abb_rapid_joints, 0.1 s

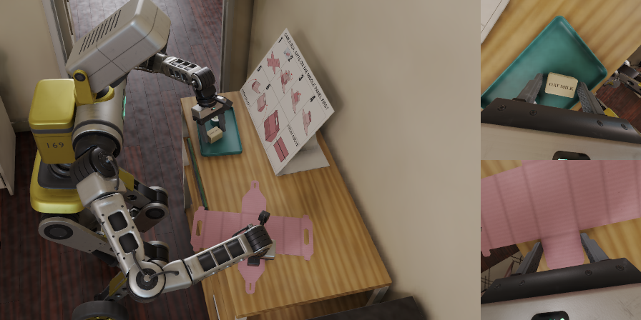R joints 44 61 -49 93 -93 80 -59, 451 -306 15, 5 34 -94, 99 -15 0, 74. L joints 28 46 -38 126 -123 93 2, 375 164 27, 18 -24 -96, -80 -60 0, 68. Torso joints 285. Base. Camera 255 -1052 1316, 12 64 -76, 99 -10 6
T_ROB_R: MoveAbsJ [44.1,61.1,-48.5,92.7,-93.2,79.7,-58.9], vmax, fine, tool0;
T_ROB_R: g_MoveTo 73.8;
T_ROB_L: MoveAbsJ [28.4,45.8,-37.7,125.7,-122.9,93.2,1.5], vmax, fine, tool0;
T_ROB_L: g_MoveTo 67.8;
Set_torso [285.3];
Set_base [0.0,0.0,0.0];

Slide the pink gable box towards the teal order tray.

T_ROB_R: MoveAbsJ [44.7,58.5,-50.3,97.4,-94.5,81.4,-59.6], vmax, fine, tool0;
T_ROB_R: g_MoveTo 72.0;
T_ROB_L: MoveAbsJ [28.4,45.8,-37.7,125.7,-123.0,93.2,1.6], vmax, fine, tool0;
Set_base [-0.2,0.1,0.0];
